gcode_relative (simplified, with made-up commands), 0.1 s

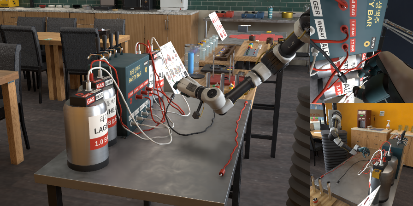R 249 -719 147, -21 -92 -34, 70 -38 61, 12, tips 15 28 124, 15 65 125, 6 44 74, -10 40 66, -22 39 59. Base. Camera 1136 779 630, -43 -85 -30, -89 45 0

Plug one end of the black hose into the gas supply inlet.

G91 G1 X3.8 Y-6.5 Z-7.8 A0.5 B0.3 C0.0 S11.9
